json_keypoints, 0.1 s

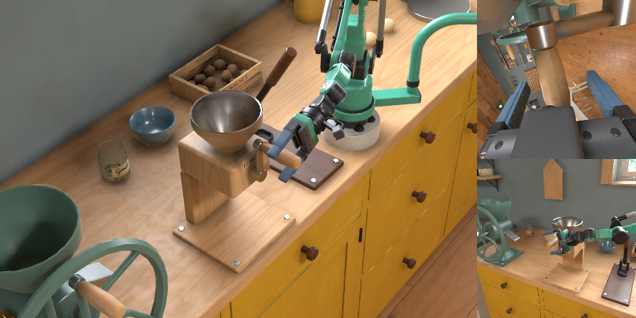R 406 -221 1149, 66 -66 -37, -27 26 -93, 76. Camera 1476 -340 2075, -76 3 -65, 8 100 -5
{"arm": {"points": [327.5, -142.5, 1193.3, 418.9, -233.9, 1193.2, 393.4, -208.9, 1104.1]}}

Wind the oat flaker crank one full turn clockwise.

{"arm": {"points": [302.3, -116.8, 1208.4, 393.7, -208.2, 1208.2, 368.2, -183.1, 1119.1]}}
